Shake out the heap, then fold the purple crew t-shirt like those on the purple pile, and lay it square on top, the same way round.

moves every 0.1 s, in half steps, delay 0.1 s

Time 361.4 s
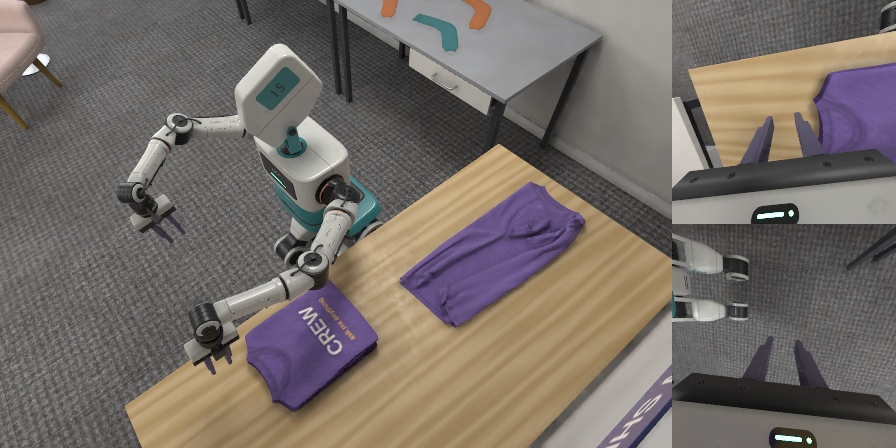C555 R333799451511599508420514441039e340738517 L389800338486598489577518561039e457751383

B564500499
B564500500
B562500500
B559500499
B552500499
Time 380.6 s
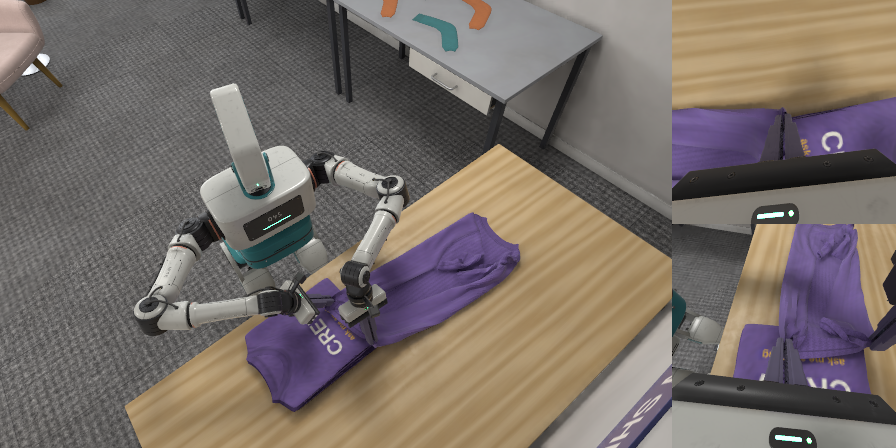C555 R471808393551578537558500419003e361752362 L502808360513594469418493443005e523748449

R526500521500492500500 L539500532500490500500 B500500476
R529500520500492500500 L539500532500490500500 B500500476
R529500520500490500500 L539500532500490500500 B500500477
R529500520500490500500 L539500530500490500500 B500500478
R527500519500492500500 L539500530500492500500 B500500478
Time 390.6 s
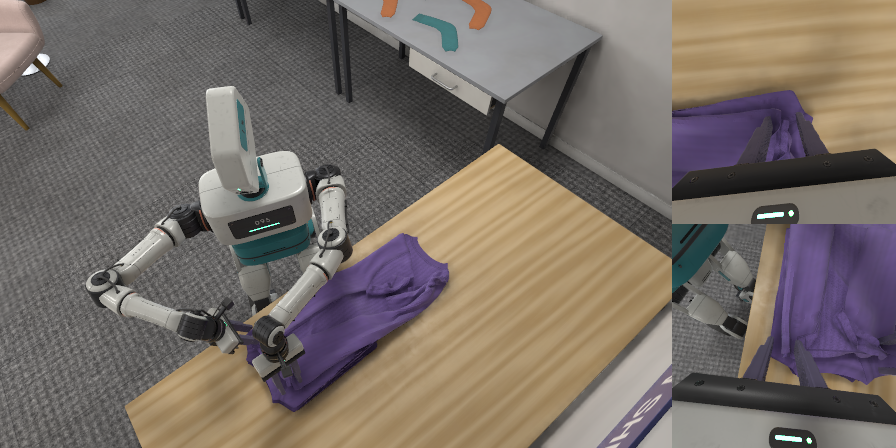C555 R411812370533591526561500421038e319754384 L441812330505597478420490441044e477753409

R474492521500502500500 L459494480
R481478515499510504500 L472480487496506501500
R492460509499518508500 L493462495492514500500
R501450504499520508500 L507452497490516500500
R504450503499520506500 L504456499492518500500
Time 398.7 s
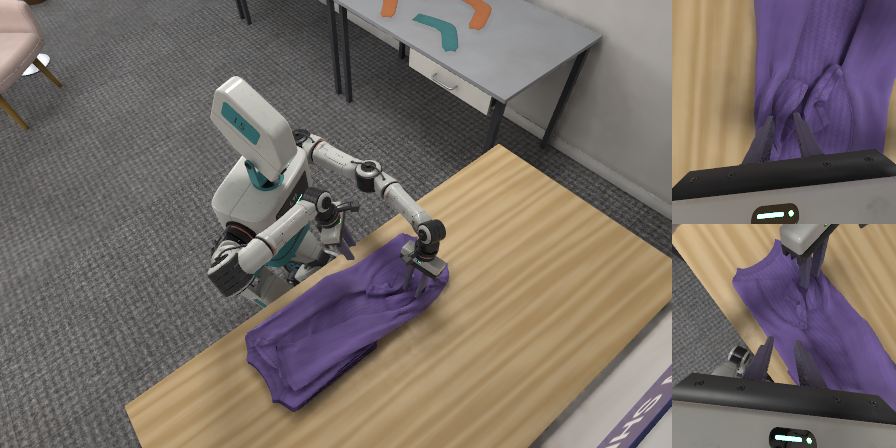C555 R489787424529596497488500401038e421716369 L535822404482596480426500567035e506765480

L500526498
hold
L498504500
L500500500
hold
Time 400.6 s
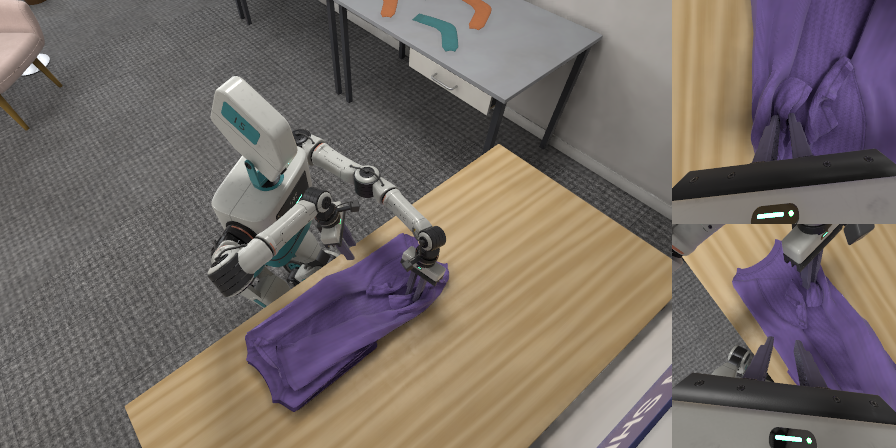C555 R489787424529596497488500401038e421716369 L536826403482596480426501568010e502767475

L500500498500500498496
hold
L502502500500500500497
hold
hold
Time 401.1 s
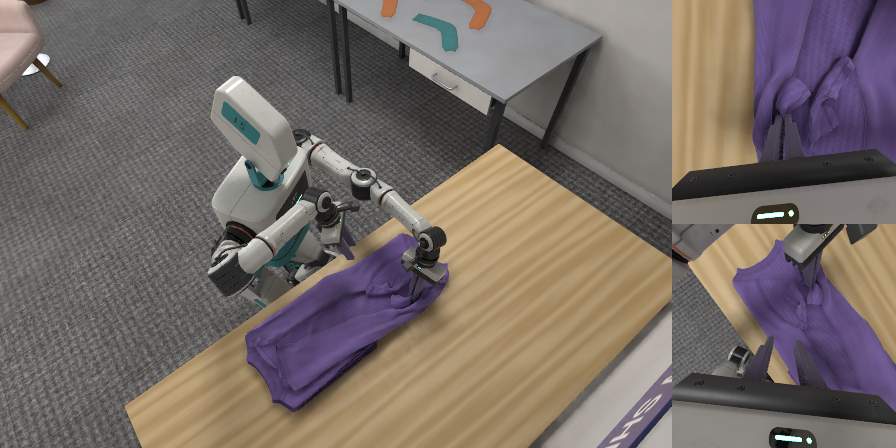C555 R489787424529596497488500401038e421716369 L537826402483596480426501568004e501766474

hold
hold
L502494498496498499500
L502486502494496497500
L498478510491492496500
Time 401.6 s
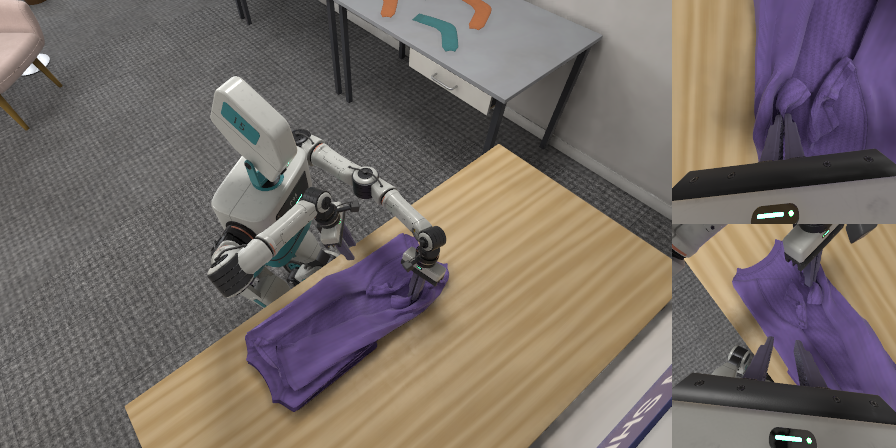C555 R489787424529596497488500401038e421716369 L537826402484596479426502567004e503766476

L491472515487490495500
L488472520488492498500
L486474522492494499500
L484476521496494499500
L483478523496494499500
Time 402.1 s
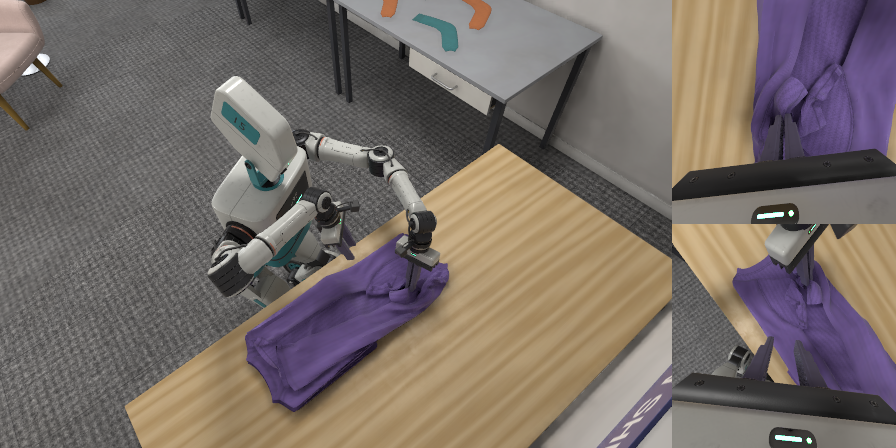C555 R489787424529596497488500401038e421716369 L534818408490595469421511560004e518764500

L486484520
L491490515498498500500
L495496507
hold
hold
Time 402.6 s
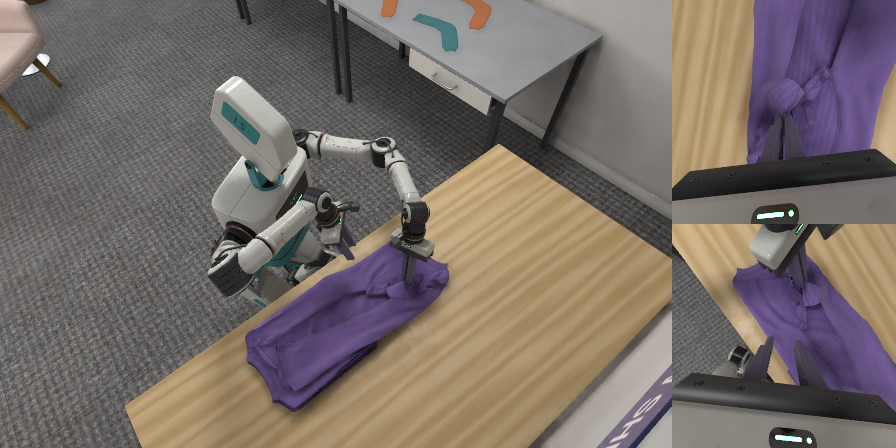C555 R489787424529596497488500401038e421716369 L532816411491594467420512558004e520763505

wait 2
L495502505
L491502513498498500500
L486504520
L483508525498498498500
L481514527498498498500
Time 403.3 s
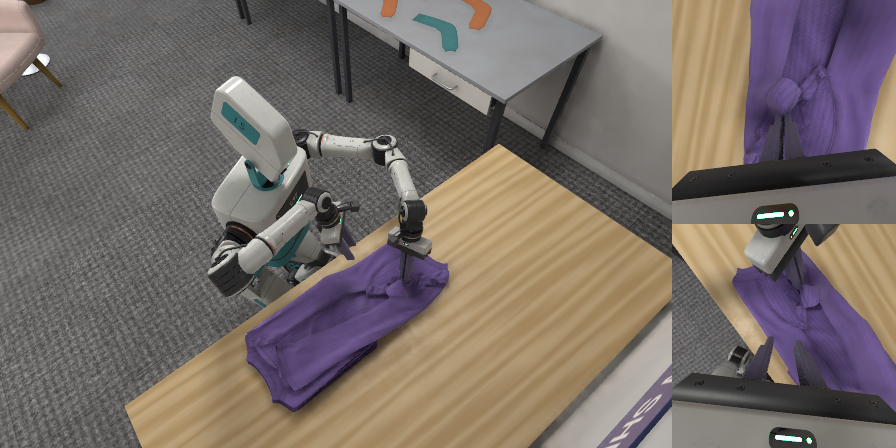C555 R489787424529596497488500401038e421716369 L530816413491594466419513557004e521764509

L483518523496500499500
L487518516498500500500
L492514511
hold
L500502502
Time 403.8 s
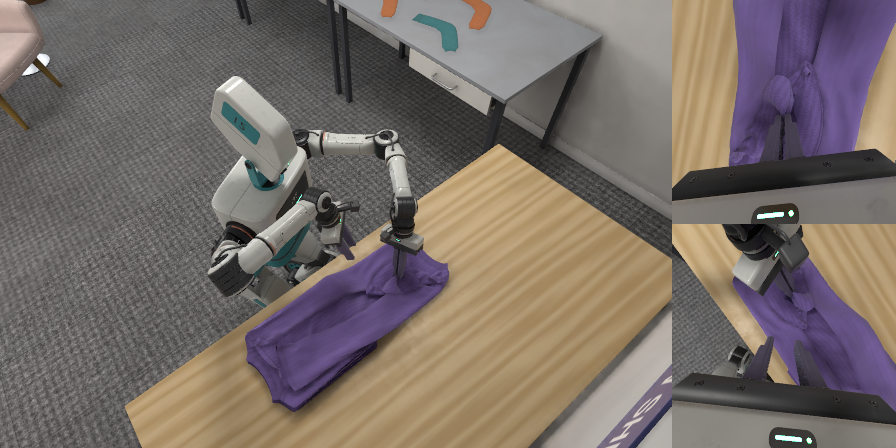C555 R489787424529596497488500401038e421716369 L526820419493593465419515557004e523766517

hold
hold
hold
L500500500498500498500
hold
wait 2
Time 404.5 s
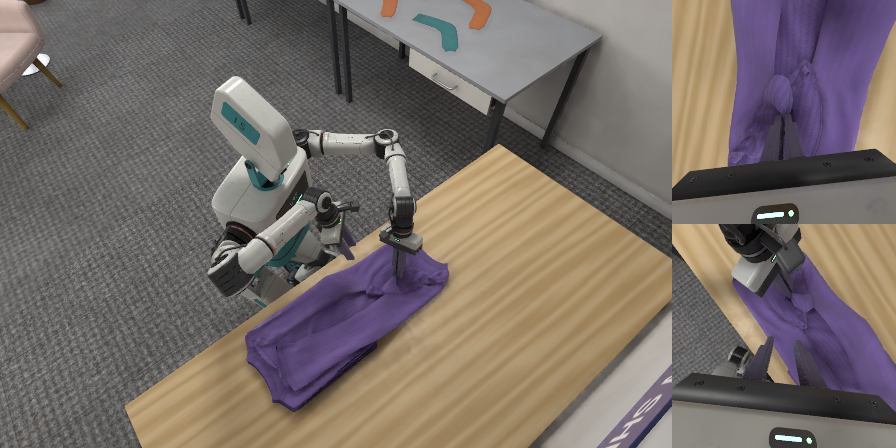C555 R489787424529596497488500401038e421716369 L526821419493593464419516557004e523766517

L500498500500500500528
hold
L500498500
L500498500
L500496500
L500494500
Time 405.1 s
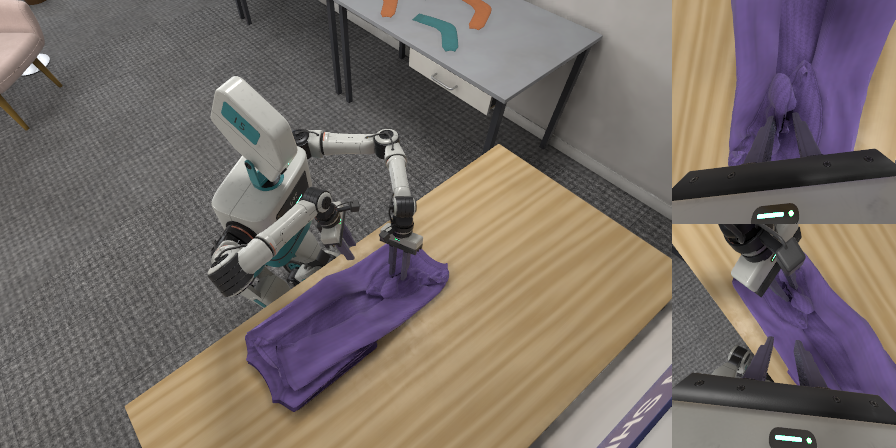C555 R489787424529596497488500401038e421716369 L526820419493593464419516557032e523765517

R504502503 L500486502500498502500
R508504510498502498500 L499476504500496502500
R521510520499502494500 L505466507499492504500
R531516528500502492500 L509464506497488506503
R537522531500502492500 L520472504497486506500
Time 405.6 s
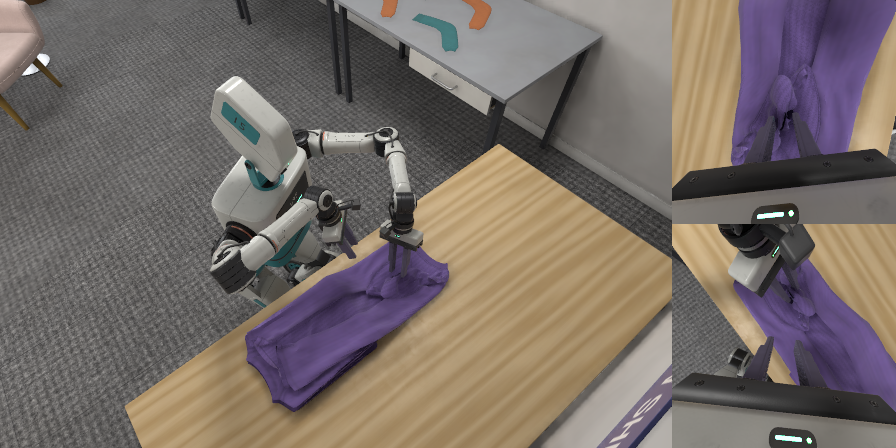C555 R491788426531595496487500401038e423715371 L526815420493593464417515554032e523763518

R538524534499502494500 L528480501497486506505
R540526534499500494500 L535484500495488505500
R540526534499500494500 L539488499495488505500
R540526534499500494500 L539492499497488506500
R541526532499500494500 L539494499497488506503
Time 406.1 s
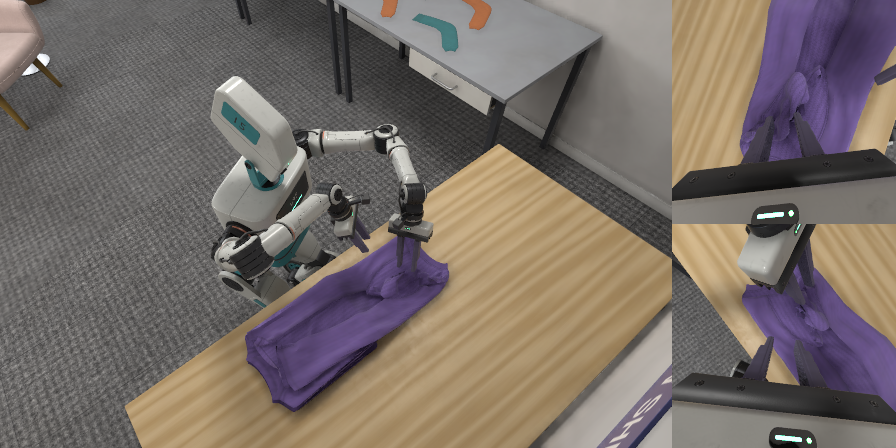C555 R502795435536593495486500401038e434715380 L534809420493591459410512543037e523762520

R541526532499498494500 L539496499495486505500
R538526534499500494500e531502539 L539498499495486505500
R538526534501500494500e531502541 L537500499497488506500
R540524536501500494500e531506539 L535502497497488504500
R540522536499500494500 L538504495497488504500
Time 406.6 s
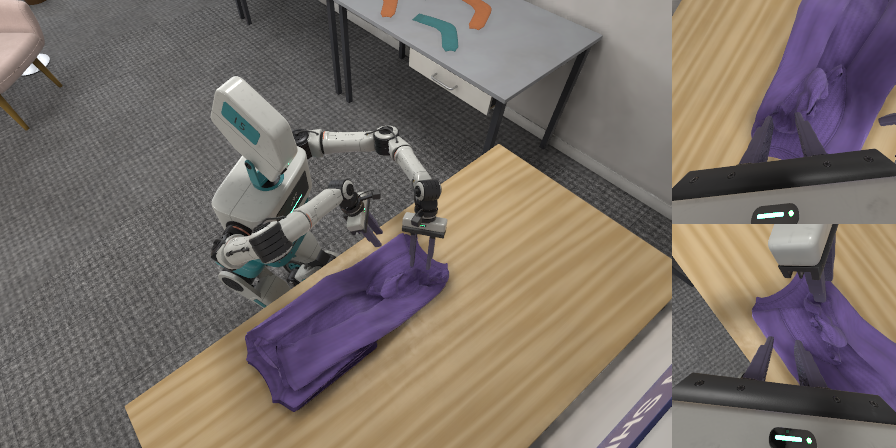C555 R514803446541591494486500401038e446716393 L545808420493589455405508530040e523764519

R540522536499500494500 L539506497499488506504
R538522536499500494500 L537506497497488506500
R538524534500498492500 L536508495497488506505
R538528534500498492500 L536510495497488506500
R537532529499500494500 L533514496497488506500
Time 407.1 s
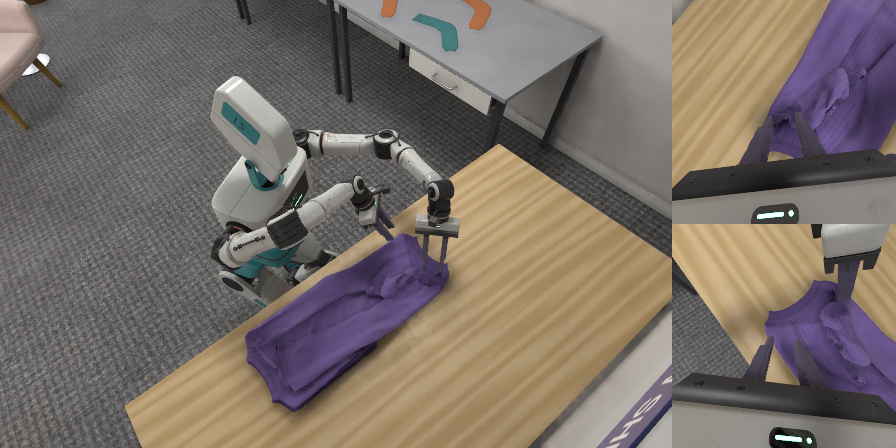C555 R523808455546589493487500401038e453719402 L554810419493588452402503520040e522765515

R534538523501500496500 L529522497497490504500
R530542516501500496500 L523526496
R520538510 L515528497500498500500
R511528508 L509524498
R506516503 L504514499
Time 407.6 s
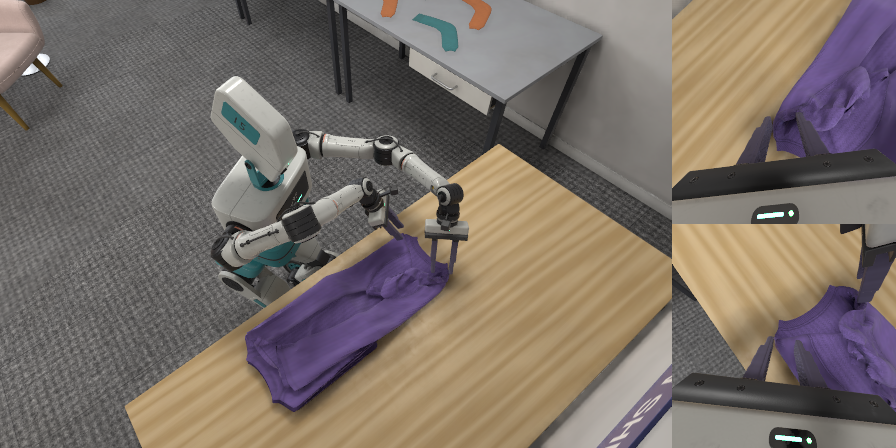C555 R532819460549587493486500401038e460726410 L561816418494587451401500514045e522768512

hold
hold
hold
R500504500 L500508498
R502510500 L499518496500500500497
R502518500 L499528494
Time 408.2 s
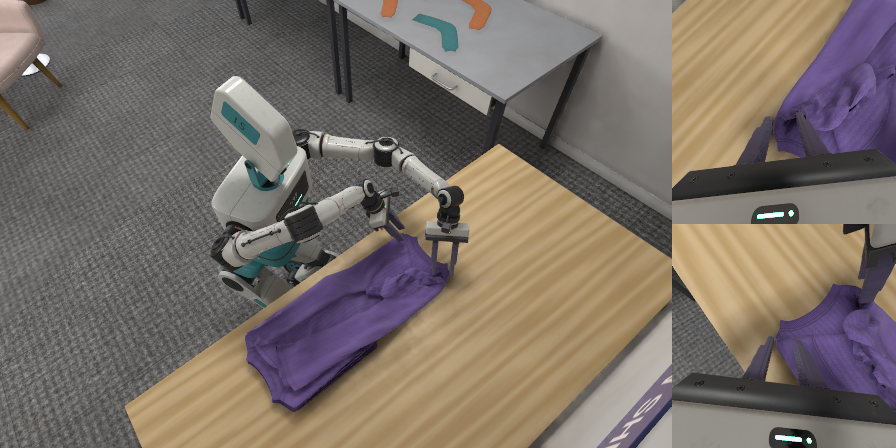C555 R533821461549587493487500401038e461727411 L562818418494587451401501513045e522769511

R504520499 L500534492
R502520498 L500532492
R502514498 L501522494
R502506500 L500510498
hold
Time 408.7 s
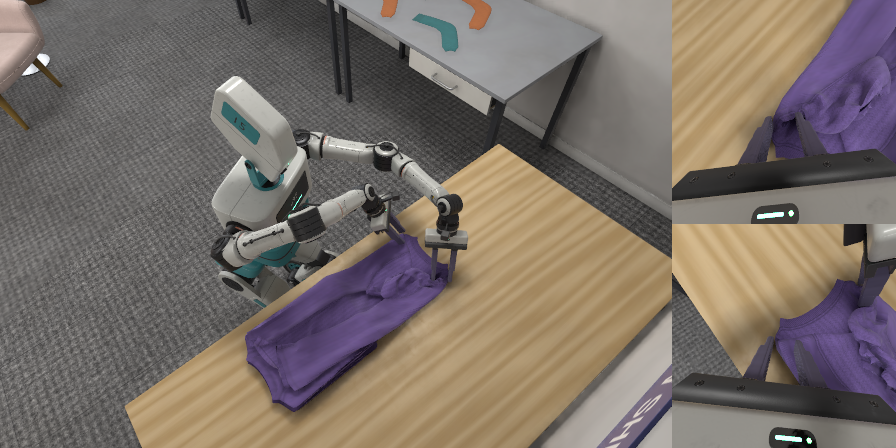C555 R533826460549587493487500401038e463730412 L562826416494587451401500513042e521773510

R500500500
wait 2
R500502500 L500502500
R500506500 L500504500
R500508500 L500506500
R500508500
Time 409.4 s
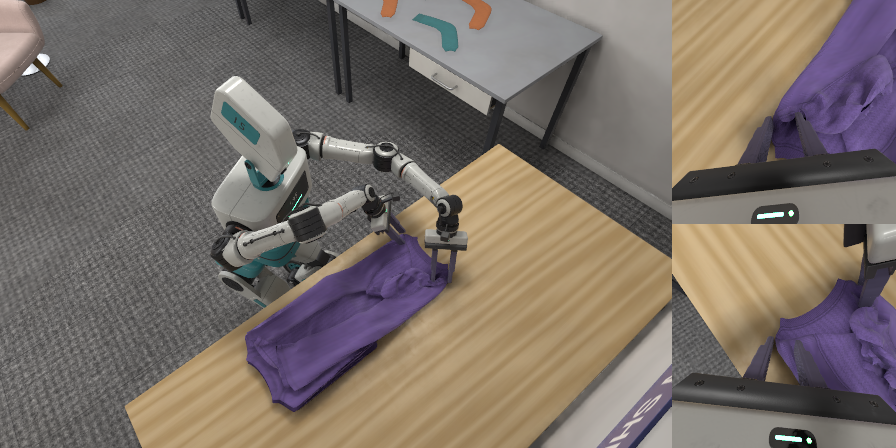C555 R533827460549587493487500401038e463730412 L562826416494587451401500514042e521773510

R500508500 L500502500
L500504500
R500508500
L500504500
L500504498
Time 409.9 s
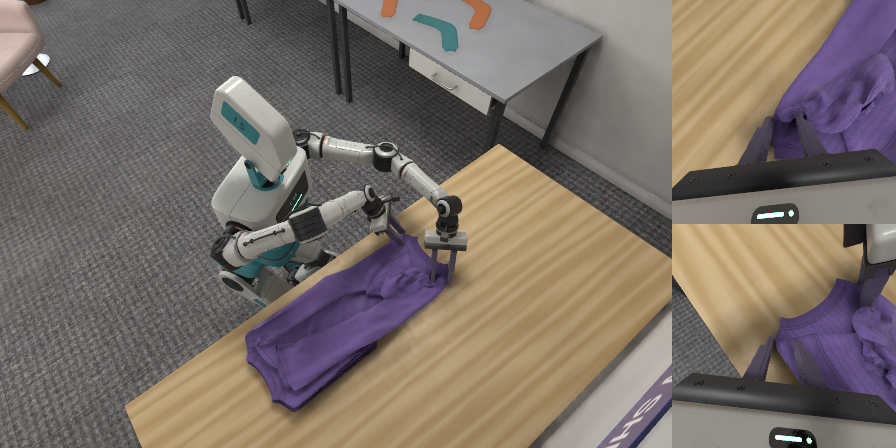C555 R533827461550587493486500401038e463730412 L561827416494587451401501514042e521774510

L500506498
L500506500
R500506500502500500493 L500506500500500500491
R498506498 L498506500
R499506494500500502491 L496506501
R499508494500500502500 L496506501502500500492
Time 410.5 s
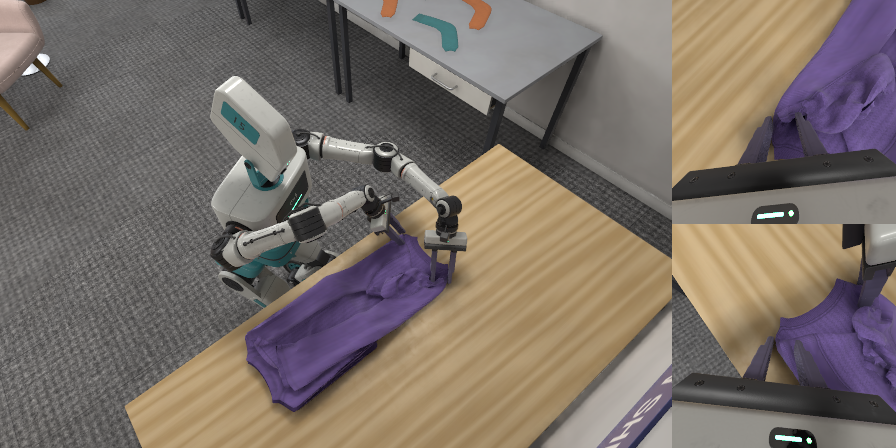C555 R533827460550586493486500401037e463730412 L561827416494587450401501514034e522774510

R499508494502500500491 L496508501
R500506492 L494508501502498500493
R499508494500500502492 L493508503
R499508494 L495508503500500500493
R499508496500500502494 L494508501
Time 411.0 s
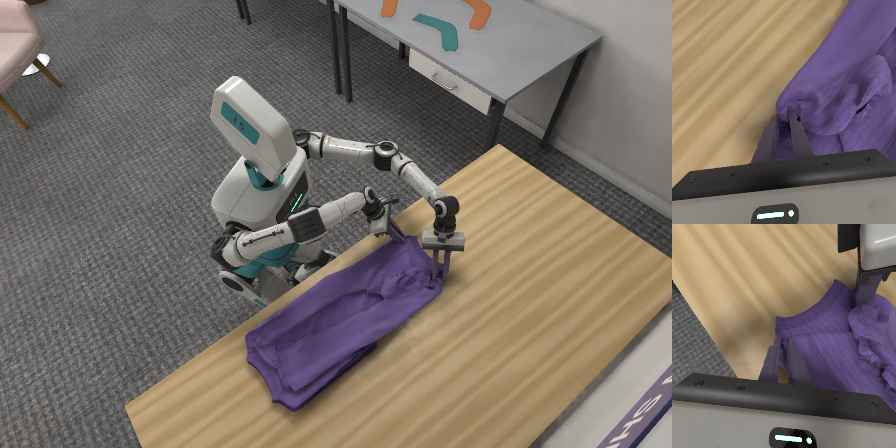C555 R533827459550587493486500401012e463730411 L559827416494587451401501513013e522774512

R499508494 L494508501502500502494
R497508495502498500497
R499508496 L498508502502500500497
R498508498500500502500
hold
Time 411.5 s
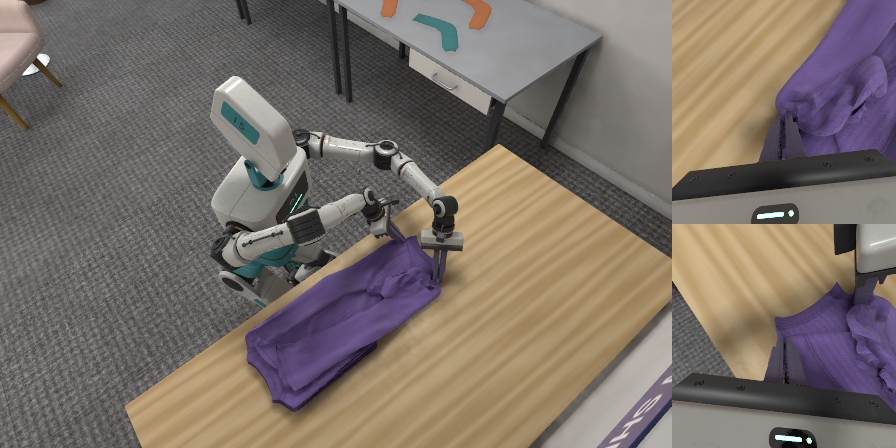C555 R533827458550586494487500401004e463730410 L558827416494587451401500513006e522774512

hold
L500510502500500500497
hold
hold
L500510500502500502500
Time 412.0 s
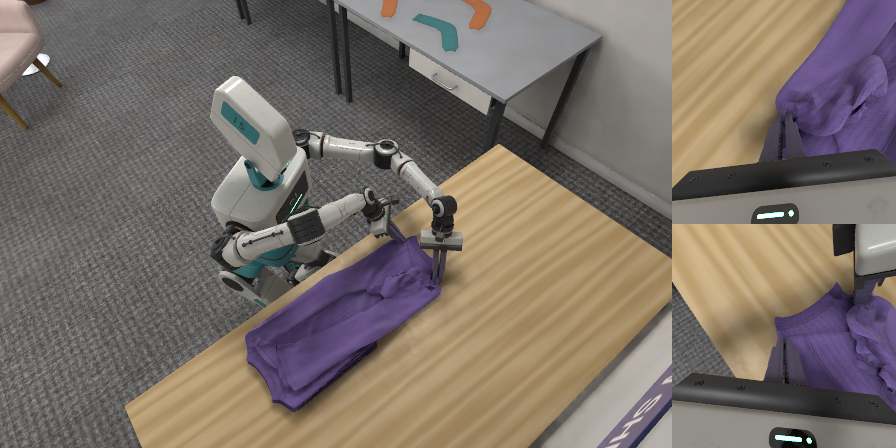C555 R533827458550587493487500401004e463730410 L558827416494586450401501513006e522774513

hold
hold
hold
R497496495502502500500 L496498499502498500500
R493482493504504501500 L493484497502496502500
R488464490506504499500 L489464492499494504500
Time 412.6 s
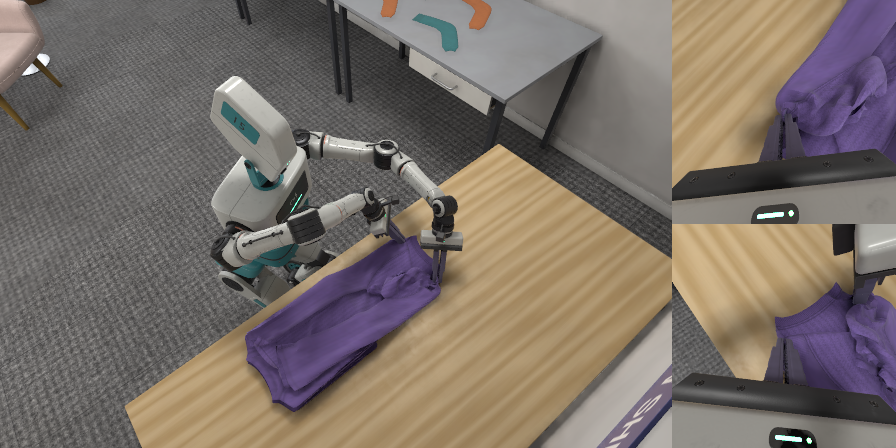C555 R533826457550587494486501401004e462729408 L558827416494587451401500512006e522773513

R484452489507506497500 L484450487497492504500
R480448486509508496500 L481448484495490503500
R477448483509508496500 L479448484495490503500
R477450481509508496500 L477450483495490505500
R477450481509510496500 L477452483495490505500
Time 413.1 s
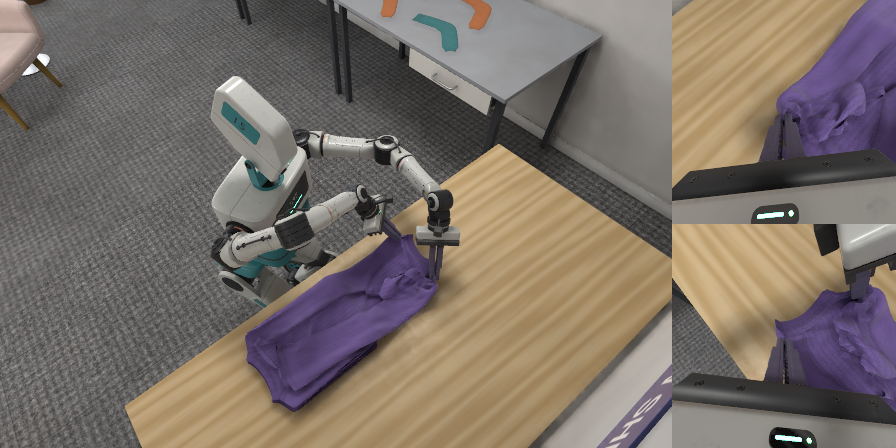C555 R528815454552585497480508402004e455722401 L554815413495585448400497505006e522769514

R477450483509510496500 L478454486495488505500
R477450483511510496500 L479452484493488505500
R479450484511510496500e459476472 L477452483493488505500
R479450484511510496500e456476473 L479454484493488505500
R479450484511510496500 L479452484493488505500
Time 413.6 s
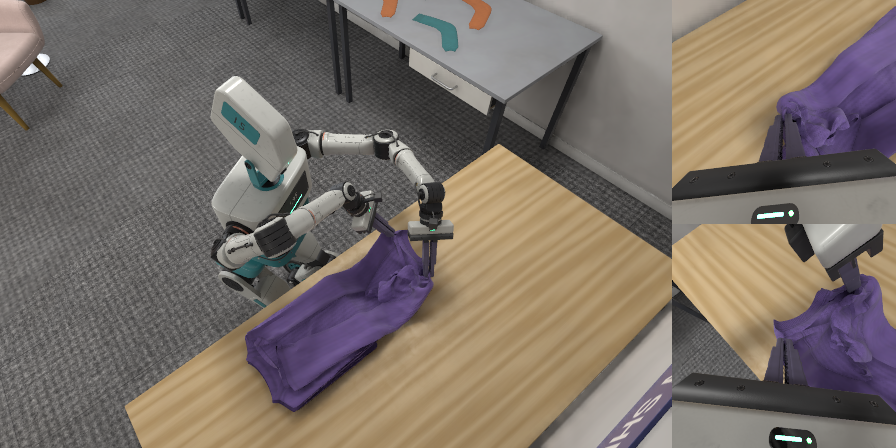C555 R522799448556583500472519406004e442714391 L547801408497582443400493494006e522762515

R477450481511510496500 L479454484493488505500
R477450481511510496500 L479454484493488505500
R477450481511508494500 L479454484493490505500
R477452481511508496500 L477454483491490504500
R477452481511510496500 L475456483493490505500
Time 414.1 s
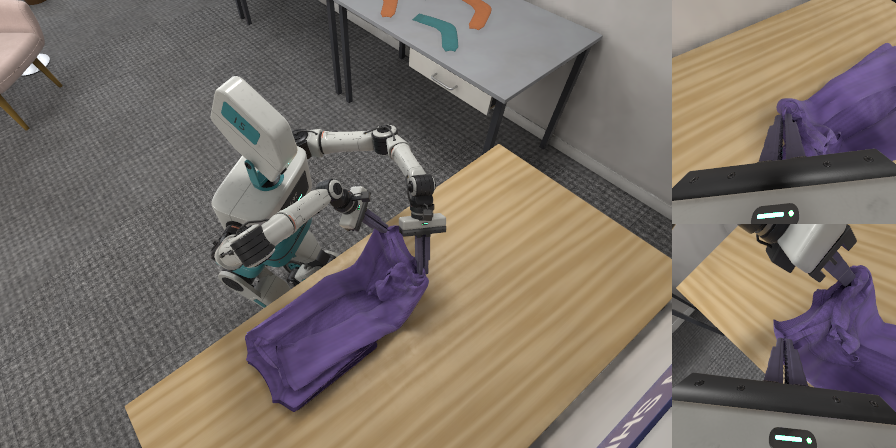C555 R516787444560580503466529411004e432711384 L542789404500578438402488485006e522758515

R477452481511510496500 L477456483493490505500
R475452479511508496500 L477454483493488505500
R474452479511508496500 L477456481493488505500
R473452481511508496500e452498477 L475456481493490505500
R473454481511508496500 L475456481493490505500
